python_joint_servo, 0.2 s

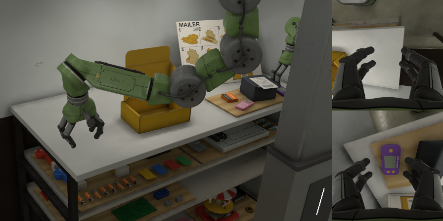R joints 41 27 22 37 32 -104 -89, 479 -542 59, -1 0 -100, 16 99 0, 78, tips 19 -47 146, 18 47 146, -18 46 146, -18 -47 146. L joints 58 -11 48 64 62 -129 -99, 349 497 111, 21 -17 -96, 3 99 -17, 59, tips 19 37 146, 18 -38 146, -18 -38 146, -18 38 146. Torso joints 820. Base. Camera -764 979 826, 73 -51 -45, -54 -84 8
right.servo_j([0.709, 0.464, 0.387, 0.641, 0.558, -1.809, -1.552])
right.gripper.move(0.078)
right.move_thumb(0.019, -0.047, 0.146)
right.move_index(0.018, 0.047, 0.146)
right.move_middle(-0.018, 0.046, 0.146)
right.move_ring(-0.018, -0.047, 0.146)
left.servo_j([1.012, -0.196, 0.846, 1.117, 1.087, -2.249, -1.729])
left.gripper.move(0.059)
left.move_thumb(0.019, 0.037, 0.146)
left.move_index(0.018, -0.038, 0.146)
left.move_middle(-0.018, -0.038, 0.146)
left.move_ring(-0.018, 0.038, 0.146)
torso.move(0.820)
base.move(0.000, 0.000, 0.000)

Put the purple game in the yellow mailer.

right.servo_j([0.712, 0.491, 0.329, 0.617, 0.518, -1.724, -1.585])
right.move_thumb(0.019, -0.048, 0.147)
right.move_middle(-0.018, 0.047, 0.146)
right.move_ring(-0.018, -0.048, 0.147)
left.gripper.move(0.060)
left.move_thumb(0.019, 0.038, 0.146)
